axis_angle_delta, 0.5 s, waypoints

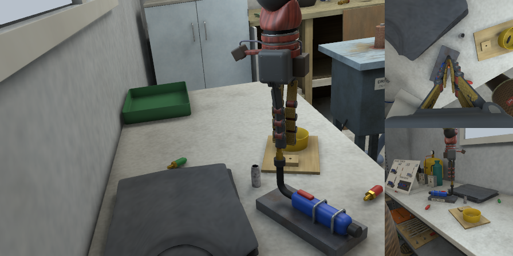R 682 -61 947, 0 0 -100, -85 -52 0, 7. Camera 1091 444 1264, -37 -84 -40, -89 45 -12

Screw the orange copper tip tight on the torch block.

position: 0.7 0.0 -0.1; rotation: 0.00 0.00 -1.00 66.7; gripper: 0.0
